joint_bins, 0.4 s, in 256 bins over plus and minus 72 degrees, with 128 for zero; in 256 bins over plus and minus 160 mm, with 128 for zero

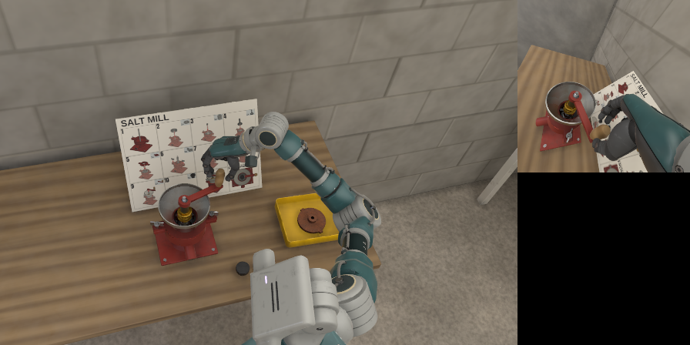R joints 47 49 -23 99 76 -84 -3, 566 -217 1015, -4 15 -99, 82 57 5, 35, tips 14 21 124, 24 71 125, 5 72 125, -10 42 58, -22 41 53. Torso joints 676. Base. Camera -87 302 2153, 42 -43 -80, -61 -78 10

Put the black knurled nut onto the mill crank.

129 128 128 128 128 127 128 112 129 129 128 128 128 128 129 128 128 128 127 132 128 127 132 128 128 128 128
